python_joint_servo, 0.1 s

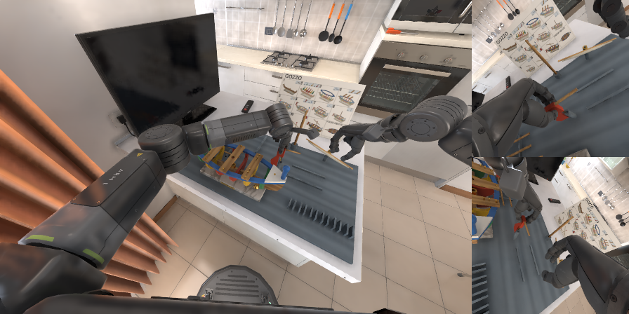R joints 85 76 -77 114 79 -63 23, 451 -323 1114, 0 0 -100, 95 31 0, 24, tips 15 28 124, 23 66 125, 7 66 126, -10 40 66, -21 39 59. L joints 81 -4 -84 67 53 -65 49, 540 -163 1038, -2 -3 -100, -89 45 0, 8, tips 15 -35 124, 23 -58 126, 6 -59 125, -10 -41 59, -21 -41 53. Torso joints 395. Base. Head 3 47. Camera 72 0 1486, 68 4 -73, 5 -100 0
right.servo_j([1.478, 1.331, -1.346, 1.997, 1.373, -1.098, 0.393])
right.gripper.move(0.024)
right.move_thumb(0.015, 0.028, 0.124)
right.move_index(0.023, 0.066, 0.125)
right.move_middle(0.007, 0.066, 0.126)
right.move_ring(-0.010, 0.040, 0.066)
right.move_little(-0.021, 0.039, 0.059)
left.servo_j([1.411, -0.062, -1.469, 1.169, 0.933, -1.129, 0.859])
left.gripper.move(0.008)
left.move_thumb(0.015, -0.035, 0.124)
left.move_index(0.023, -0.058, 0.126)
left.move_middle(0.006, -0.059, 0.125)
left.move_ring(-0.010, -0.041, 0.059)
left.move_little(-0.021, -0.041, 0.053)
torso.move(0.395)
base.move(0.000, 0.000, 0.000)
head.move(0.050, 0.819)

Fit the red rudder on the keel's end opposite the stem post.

right.servo_j([1.475, 1.331, -1.348, 1.998, 1.370, -1.094, 0.394])
right.move_index(0.024, 0.067, 0.126)
right.move_middle(0.006, 0.066, 0.126)
right.move_ring(-0.010, 0.040, 0.065)
left.servo_j([1.537, -0.044, -1.476, 1.194, 1.060, -1.170, 0.853])
left.gripper.move(0.000)
left.move_thumb(0.016, -0.041, 0.123)
left.move_index(0.023, -0.054, 0.125)
left.move_middle(0.006, -0.056, 0.124)
torso.move(0.396)
head.move(0.048, 0.818)
